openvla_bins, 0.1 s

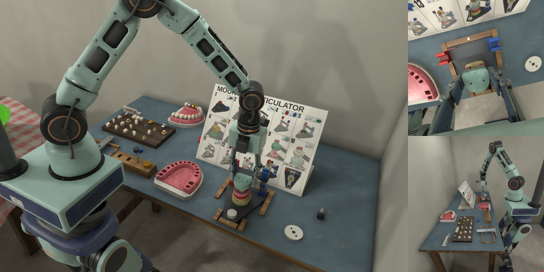R 125 128 948, 0 83 56, 88 26 -39, 57. Base. Camera 1586, 1 -83 -56

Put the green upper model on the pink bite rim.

128 130 130 128 128 128 98 128 128 128
